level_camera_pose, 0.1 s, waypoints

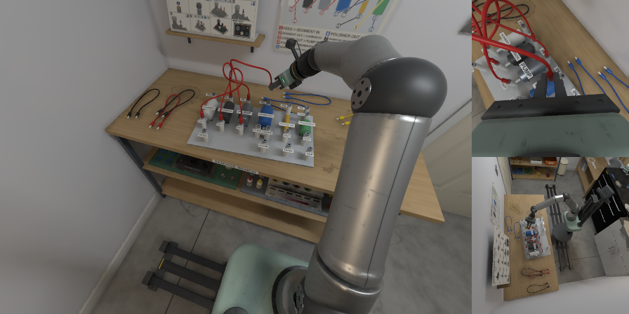R 152 428 673, -46 74 48, 71 -2 71, 14. Base. Camera 1423, 0 80 59, 100 0 0
R538607418454574548571498571014 B500500500

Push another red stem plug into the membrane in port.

R540613427442566548564500577000
